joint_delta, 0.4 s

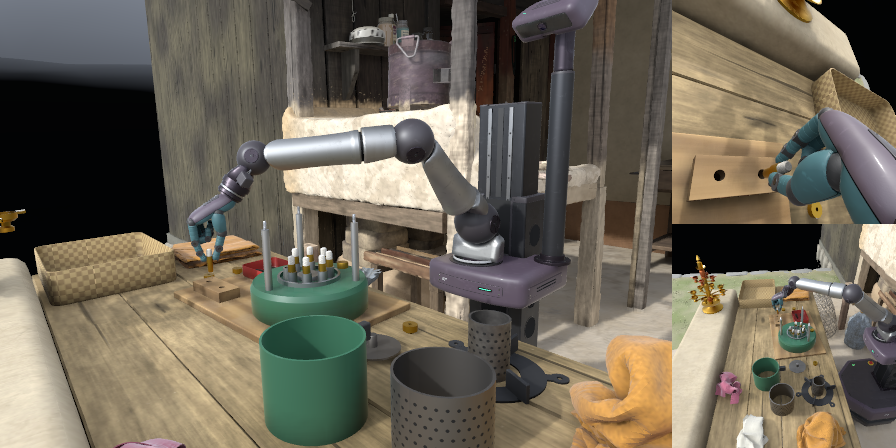R joints 0 51 -50 57 47 50 -17, 703 -258 99, 0 0 -100, 89 -46 1, 3, tips 15 34 125, 16 59 126, 6 44 66, -10 41 59, -21 40 54. Torso joints 439. Base. Camera 1136 675 347, -64 -74 -19, -75 66 -4

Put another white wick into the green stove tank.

R347418435607443498561497t501510497i502490497m500500498r500501498l500500500 B500500500
